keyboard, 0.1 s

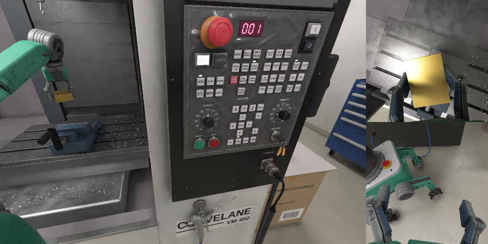R 343 826 -146, -45 71 54, 89 38 25, 116. L -524 207 673, -22 95 22, 71 0 70, 59. Base. Head 38 26. Camera 1314, 0 44 90, 100 0 0

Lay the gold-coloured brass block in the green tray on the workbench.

L> d17 r6 s2 e2 x10
